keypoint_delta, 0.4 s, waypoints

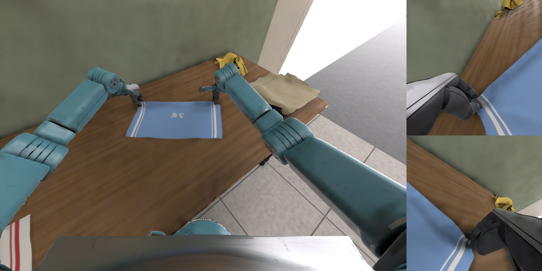R 62 459 535, 0 100 0, -2 0 100, 0, tips 16 39 124, 22 49 125, 4 46 124. L -315 460 513, 0 100 0, 2 0 -100, 0, tips 18 -45 121, 23 -56 126, 6 -52 124. Base. Head 0 55. Camera 1278, 0 82 57, 100 0 0

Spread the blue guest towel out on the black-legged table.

R500503501500501493500501502t505537479i496474485m501490493 L500504501500499494500500503t502473485i496526487m499510495 B500500500
